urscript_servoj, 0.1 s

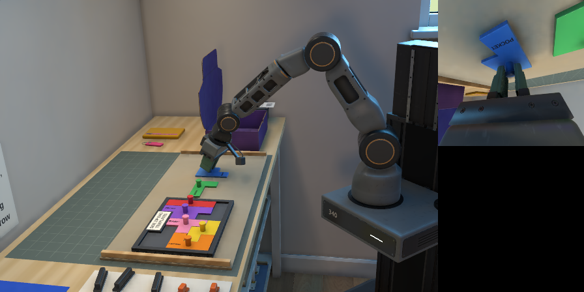R joints 43 24 107 -18 24 31, 424 -371 859, 23 -39 -89, 86 52 0, 16. Torso joints 387. Base. Camera 1067 900 1451, -45 -82 -35, -87 49 -6
servoj([0.7485, 0.4226, 1.8688, -0.3144, 0.4181, 0.5398])
rq_move(212)
set_torso([0.387])
set_base([0.000, 0.000, 0.0000])

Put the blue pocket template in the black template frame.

servoj([0.7314, 0.3900, 1.8523, -0.2651, 0.4589, 0.4693])
rq_move(255)
set_base([0.000, 0.000, -0.0001])
